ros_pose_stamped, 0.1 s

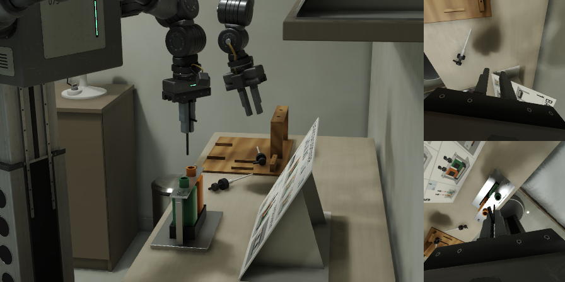R 501 2 283, -1 0 -100, -22 -98 0, 4. L 454 360 242, 28 7 -96, 95 8 29, 23. Camera 1508 -1240 733, -58 76 -29, 80 60 -1
right_pose: {position: {x: 0.5011, y: 0.0016, z: 0.2834}, orientation: {x: 0.994, y: -0.108, z: -0.004, w: 0.002}}
right_gripper: {position: 0.0045}
left_pose: {position: {x: 0.4543, y: 0.3603, z: 0.2420}, orientation: {x: 0.666, y: 0.731, z: 0.124, w: 0.081}}
left_gripper: {position: 0.0235}

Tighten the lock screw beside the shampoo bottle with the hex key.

right_pose: {position: {x: 0.4923, y: 0.0215, z: 0.2861}, orientation: {x: 0.993, y: 0.118, z: -0.002, w: 0.002}}
right_gripper: {position: 0.0000}
left_pose: {position: {x: 0.4546, y: 0.3599, z: 0.2419}, orientation: {x: 0.667, y: 0.731, z: 0.124, w: 0.080}}
